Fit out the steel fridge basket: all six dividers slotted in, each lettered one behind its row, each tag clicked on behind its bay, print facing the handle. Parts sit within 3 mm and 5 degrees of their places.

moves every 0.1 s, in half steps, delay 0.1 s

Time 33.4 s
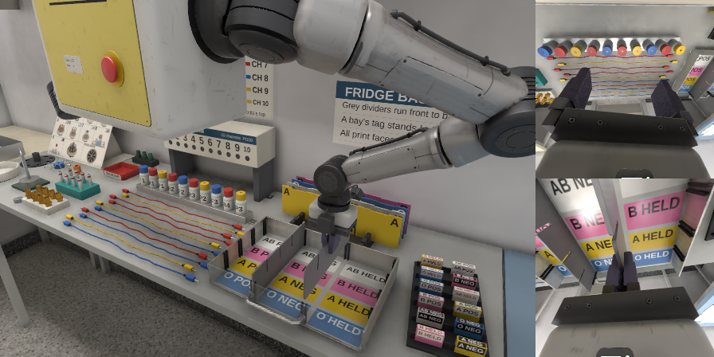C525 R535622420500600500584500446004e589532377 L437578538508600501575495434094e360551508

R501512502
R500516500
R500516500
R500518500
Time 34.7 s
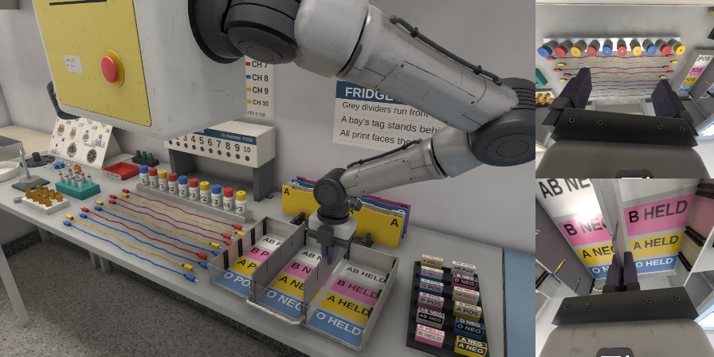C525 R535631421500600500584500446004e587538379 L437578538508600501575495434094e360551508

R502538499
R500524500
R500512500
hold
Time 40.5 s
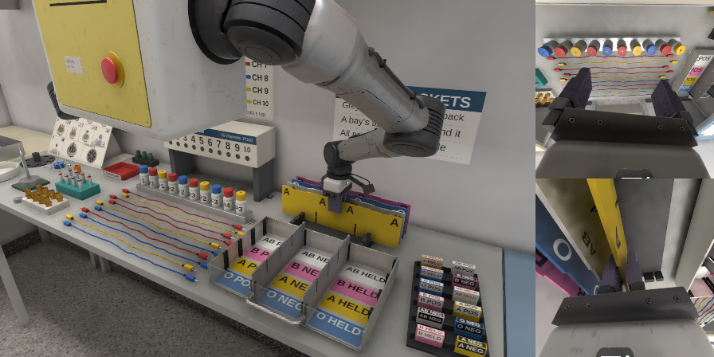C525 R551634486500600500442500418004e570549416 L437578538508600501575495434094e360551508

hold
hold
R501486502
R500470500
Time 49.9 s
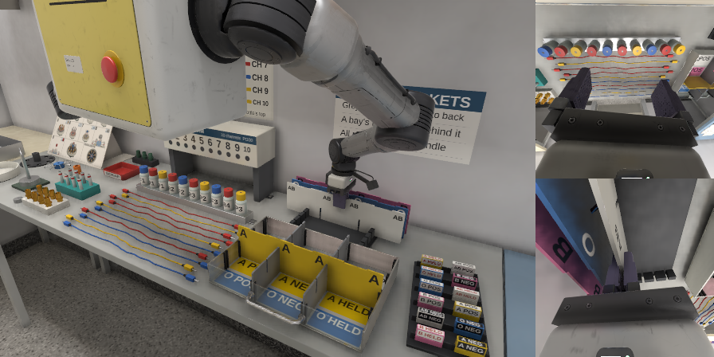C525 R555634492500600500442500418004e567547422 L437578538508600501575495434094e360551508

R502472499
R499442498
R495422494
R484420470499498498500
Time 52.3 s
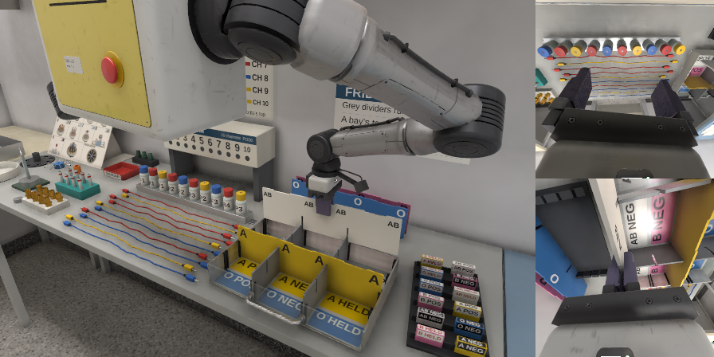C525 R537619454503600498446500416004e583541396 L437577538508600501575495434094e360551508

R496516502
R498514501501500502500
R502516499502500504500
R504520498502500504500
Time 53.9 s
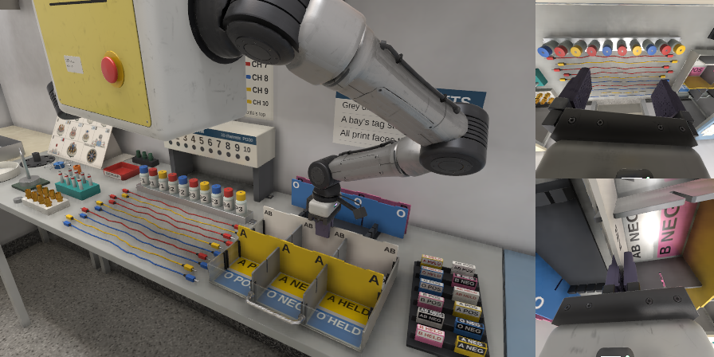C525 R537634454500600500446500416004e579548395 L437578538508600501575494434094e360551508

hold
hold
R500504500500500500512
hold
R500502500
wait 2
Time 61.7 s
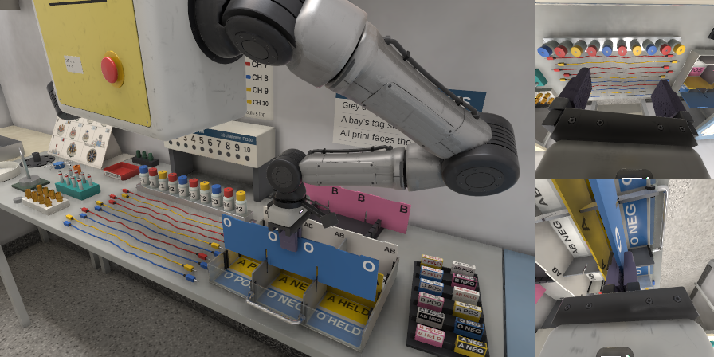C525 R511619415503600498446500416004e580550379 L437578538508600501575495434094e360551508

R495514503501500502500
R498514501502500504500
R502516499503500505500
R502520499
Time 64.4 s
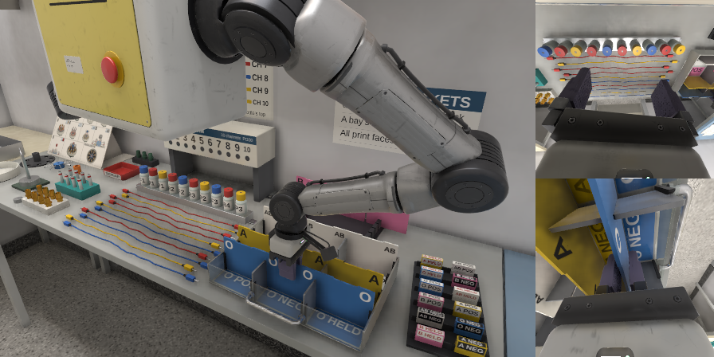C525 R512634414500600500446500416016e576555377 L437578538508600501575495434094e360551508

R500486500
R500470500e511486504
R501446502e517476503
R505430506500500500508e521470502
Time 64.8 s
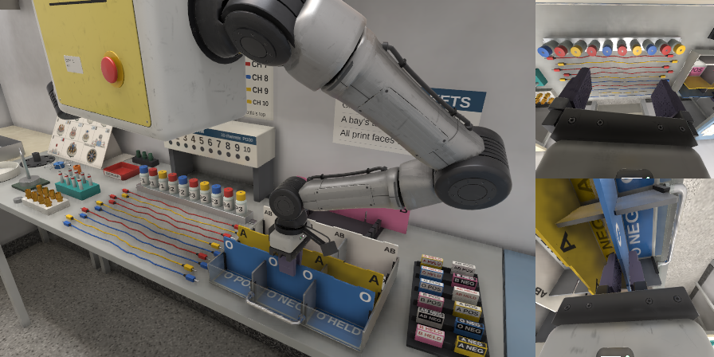C525 R512628415500600500446500416016e578553378 L437578538508600501575495434094e360551508

R515436524e520470511
R528458547e519472522
R542476571502502499500e515472533
R549488588e514470540
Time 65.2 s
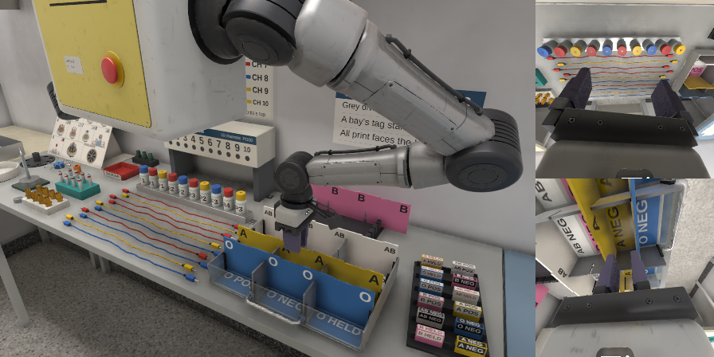C525 R517618424501600501445501416024e582546382 L437578538508600501575495434094e360551508

R553492592
R554492594502500499500
R555492591502502499500
R555492591502502499500
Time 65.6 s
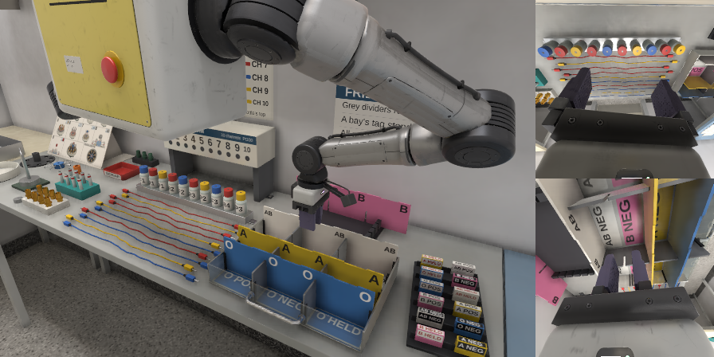C525 R528616443501600501445502417024e584541391 L437578538508600501575495434094e360551508

R553490592
R554490594502500499500
R555492591502502499500e495480551
R555492591504502498500
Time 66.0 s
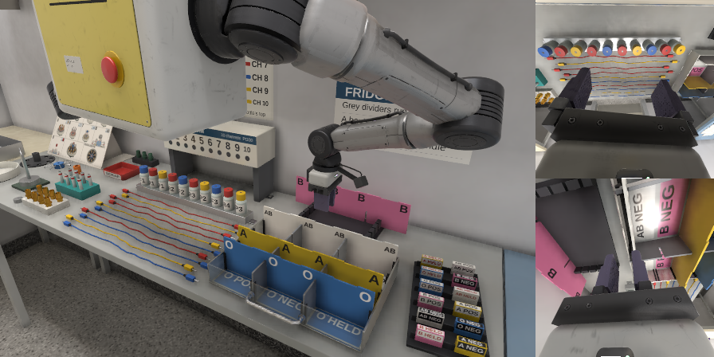C525 R540615463501600502444502417024e583537401 L437578538508600501575495434094e360551508

R555492591
R553492592
R554490594501502497500
R553492592
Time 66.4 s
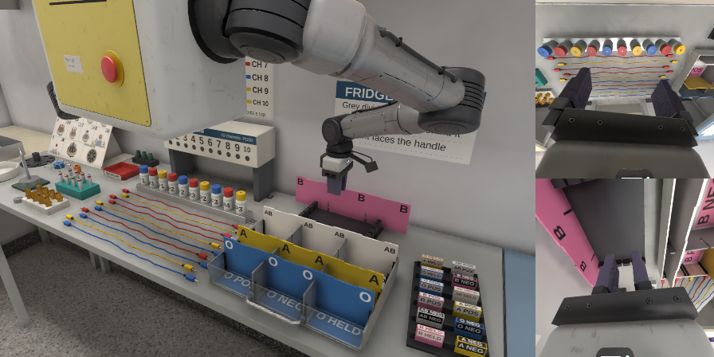C525 R551613483502600503443504418024e580535412 L437578538508600501575495434094e360551508

R553492590504502498500
R550496585e469494558
R542516567
R527536545501500497500
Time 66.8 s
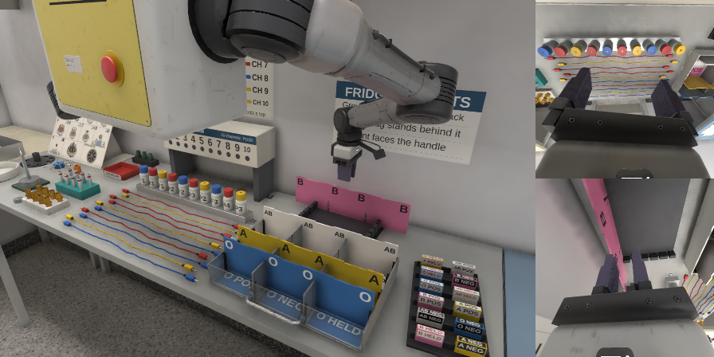C525 R562613500503600505442505418024e573535424 L438577538508600501575495434094e360551508

R511544519
R504536505
R502520499
hold
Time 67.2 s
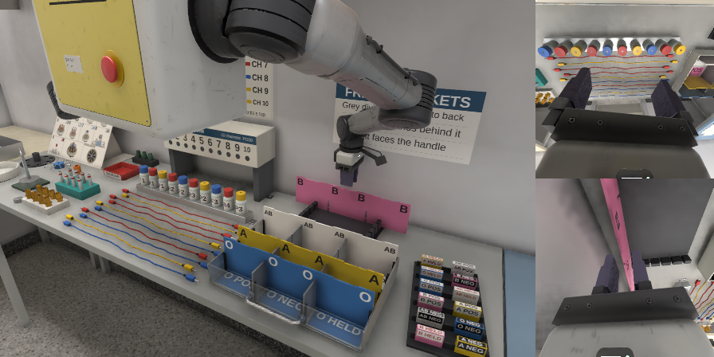C525 R563620503503600505443506418024e569539427 L437578538508600501575495434094e360551508

hold
hold
R503524501
R503546503
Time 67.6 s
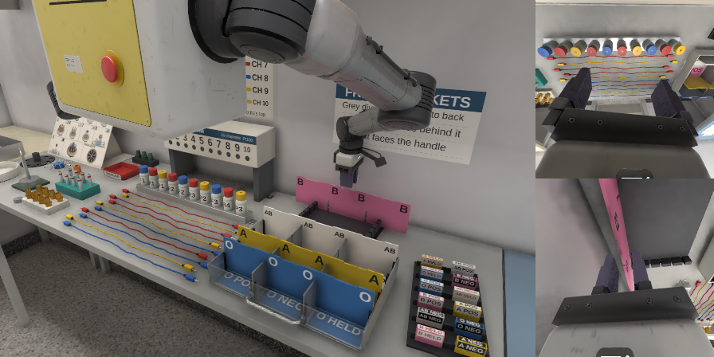C525 R564622503504600505443506418024e568540428 L438578538508600501575494434094e360551508

R499562503
R499560503500500500476
R501542502
R503518501
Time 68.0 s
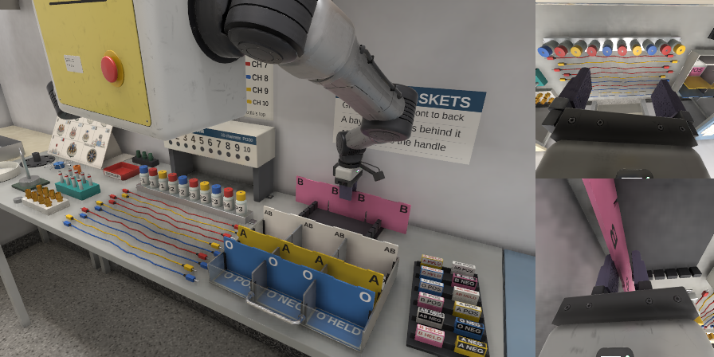C525 R564633504503600504443506418024e560546431 L437578538508600501575495434094e360551508

R503504501
R500502500
hold
hold
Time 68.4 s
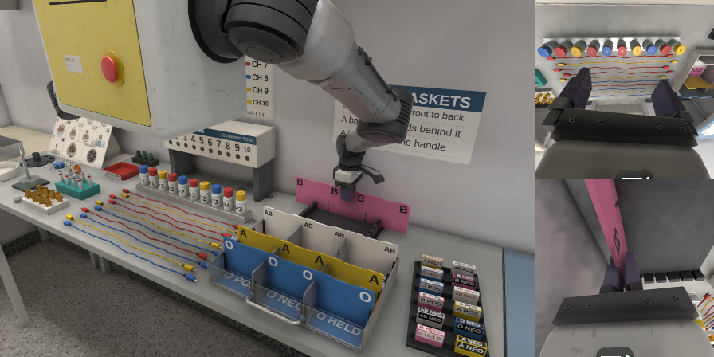C525 R564634504504600505443506418004e560547431 L437578538508600501575495434094e360551508

hold
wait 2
R499486498
R498466496
R497434495e545460484
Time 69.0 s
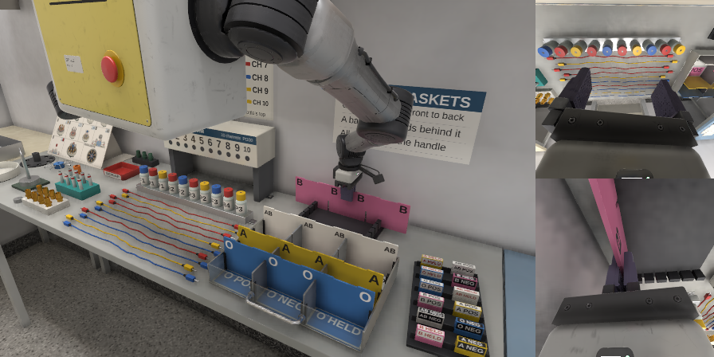C525 R564631504504600505442506418004e562545430 L437578538508600501575495434094e360551508

R492414488e555448477
R480412467e561450461
R468428444498498501500e558458449
R455452422496498502500
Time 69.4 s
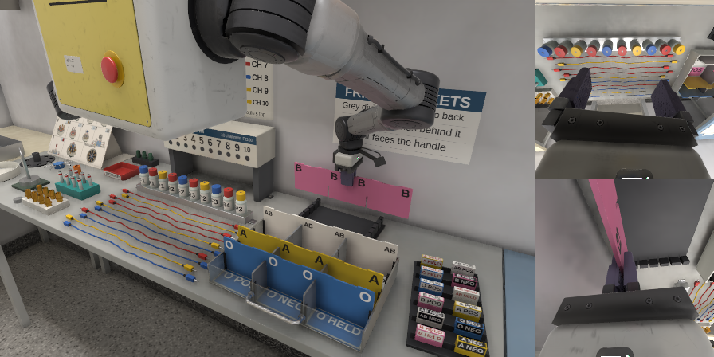C525 R560614497504600505443506418004e575535422 L437578538508600501575494434094e360551508

R447470410496498502500
R444480402496498502500
R444480402496498502500
R444480402e526490446
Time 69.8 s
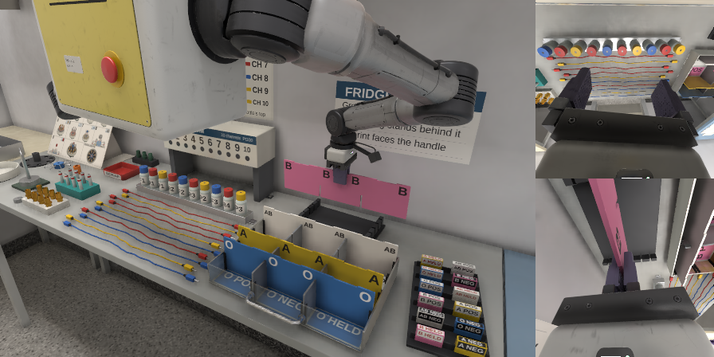C525 R549608477504600503444504417004e582533408 L437578538508600501575494434094e360551508

R444480402496498502500
R444480402496498500500
R444480402496498500500
R445484404496498502500
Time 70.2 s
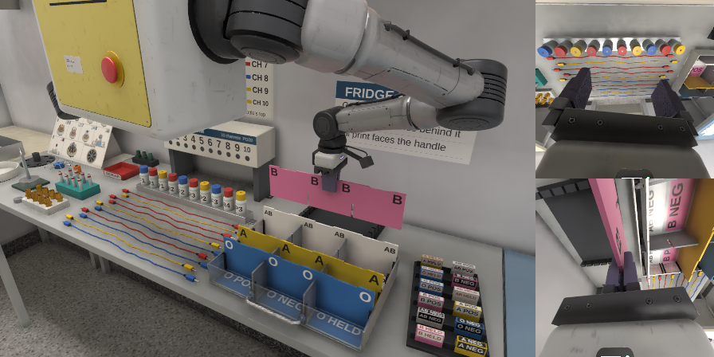C525 R538604459504600501445503417004e586532398 L437578538508600501575494434094e360551508

R447490410496498502500
R459516431
R475542454496500502500
R490548478
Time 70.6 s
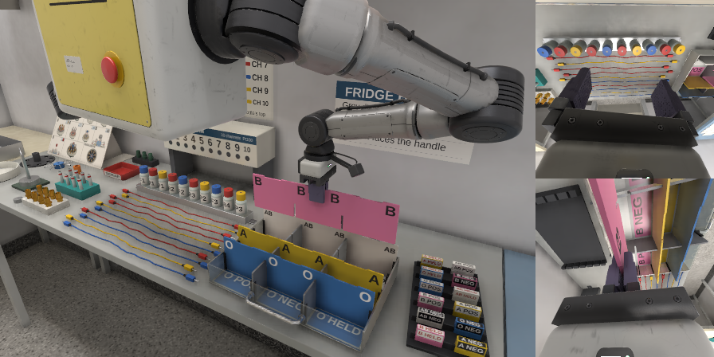C525 R529607441503600498445500416004e586536391 L437578538508600501575494434094e360551508

R497538493
R500520500
hold
R500500500
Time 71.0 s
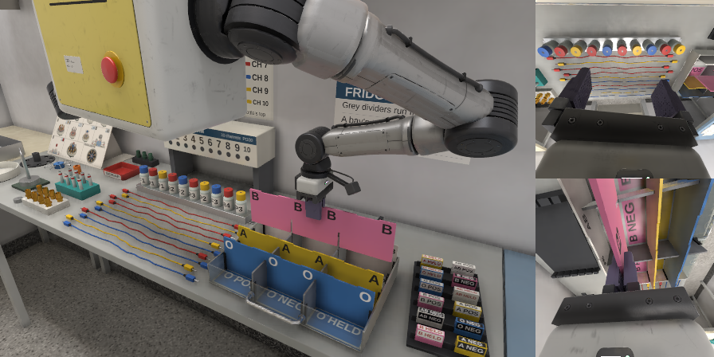C525 R528612441503600498445500416004e585539391 L437578538508600501575495434094e360551508

hold
R500502500
R501512502e499500507
R501526502
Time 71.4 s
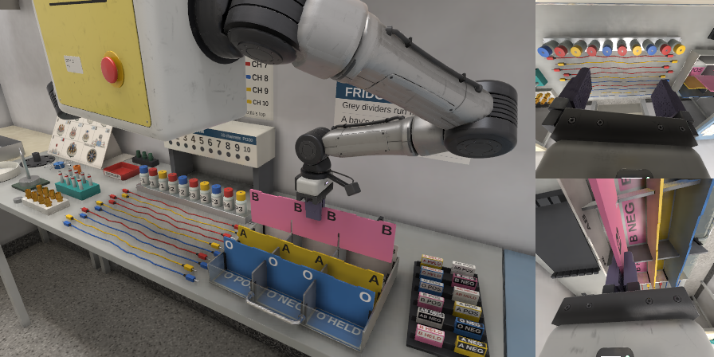C525 R528613441502600498445500416004e585539391 L437578538508600501575494434094e360551508

R500532500
R499532498
R498524501
R497516503
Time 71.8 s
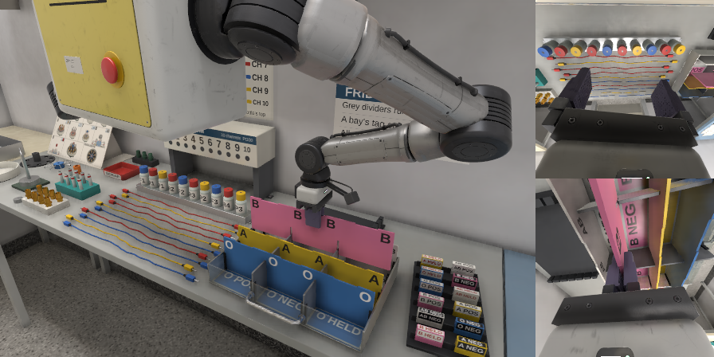C525 R528620441503600498445500416004e583542392 L437578538508600501575495434094e360551508

R497512503503500501500
R500516500503500503500
R502520499504500505500
R502520499
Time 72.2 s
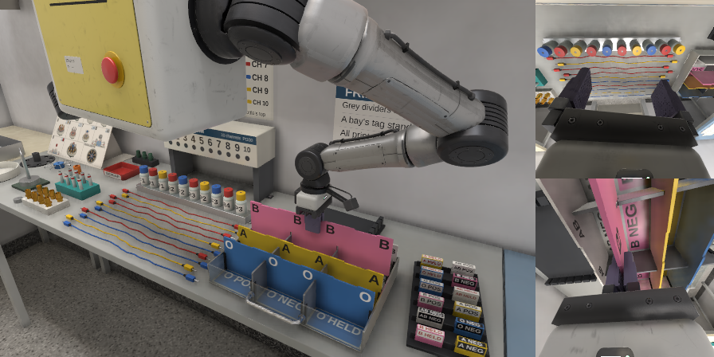C525 R528623441501600499446500416004e583543391 L438578538508600501575494434094e360551508

R502512499501500502500
hold
hold
hold
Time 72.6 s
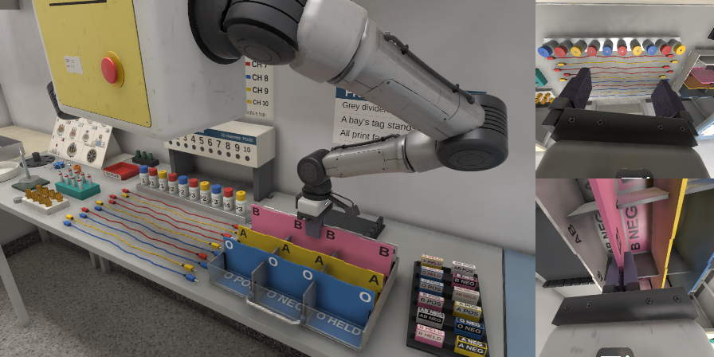C525 R528625441500600500446500416004e582544390 L437578538508600501575495434094e360551508

R500510500
R500522500
R500534500
R500538500
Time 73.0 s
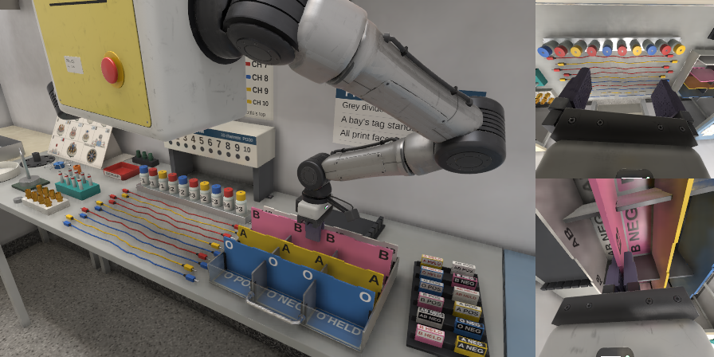C525 R528630441500600500446500416004e581546390 L437578538508600501575495434094e360551508

R500532500
R500520500
R500510500
hold
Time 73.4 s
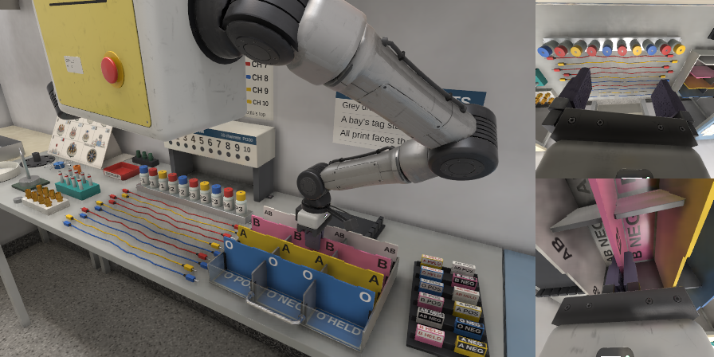C525 R528634441500600500446500416004e580548391 L437578538508600501575494434094e360551508

hold
R500504500500500500512
hold
R500502500
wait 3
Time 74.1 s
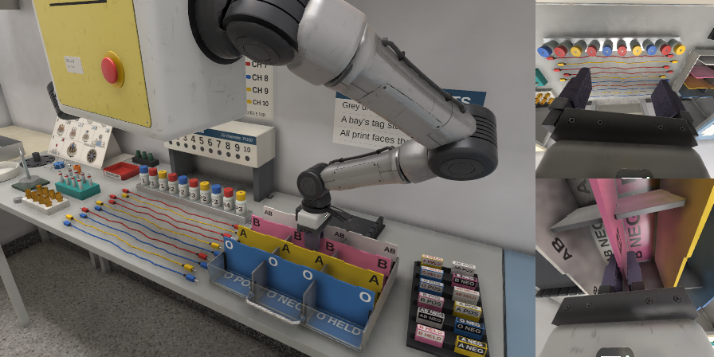C525 R528634441500600500446500416016e580548391 L437578538508600501575494434094e360551508

hold
hold
R500486500
R500468500
R502444499
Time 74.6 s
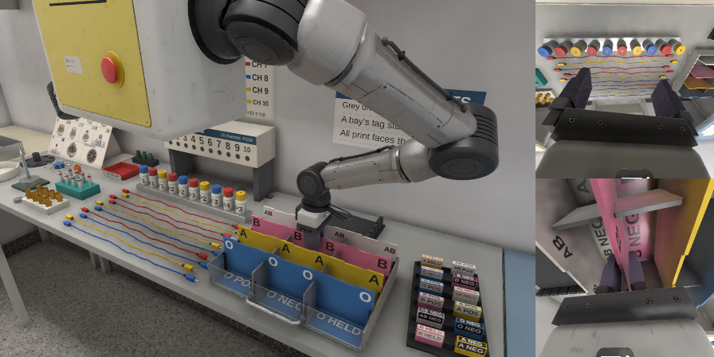C525 R528631441500600500446500416016e581547390 L437578538508600501575495434094e360551508

R508430498500500500511e525458493
R531442497500498500500
R557468494500496500500
R583490488500496500500
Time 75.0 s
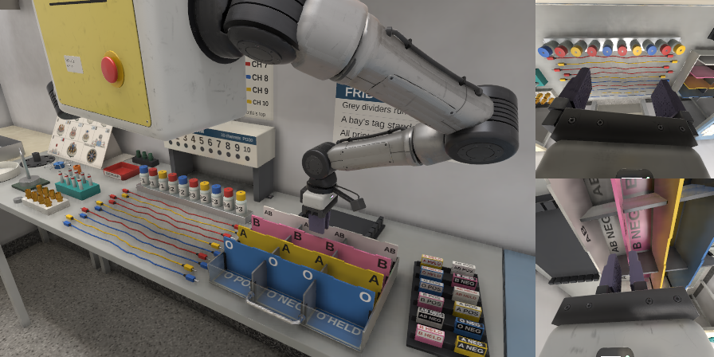C525 R536620440500600500447500415018e586538387 L437578538508600501575494434094e360551508

R602502486500496500500
R610508485500496500500
R610510485500496500500
R608508486500494500500
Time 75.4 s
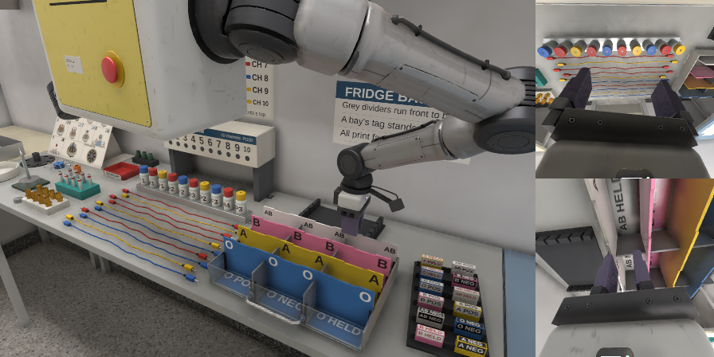C525 R557621437500600500449500414027e590531376 L437578538508600501575494434094e360551508

R610508485
R611508487499496498500e508474479
R610508485500496500500e507478486
R608508486500494500500
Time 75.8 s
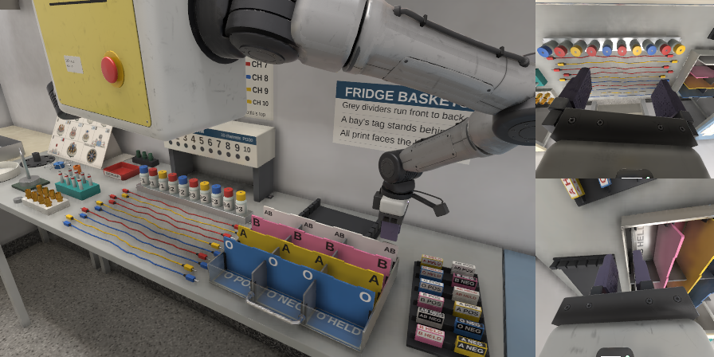C525 R580623434500600500452500412027e591526371 L437578538508600501575494434094e360551508

R609508483
R608508486499496498500
R611508487499494498500
R608510486502494499500
